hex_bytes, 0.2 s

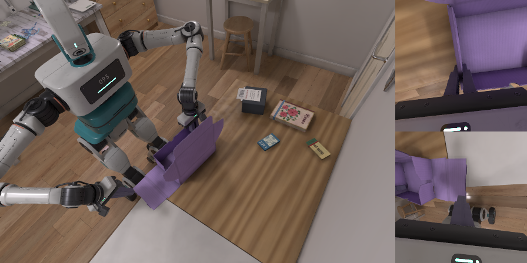R -363 890 365, 35 86 38, -69 51 -52, 0. L -103 918 658, 0 100 0, -68 0 -73, 9. Base. Camera 1728, -8 81 59, 100 10 0

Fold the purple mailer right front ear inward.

8299098BA7E180A7D9FFF800800800800800800F3B800800800
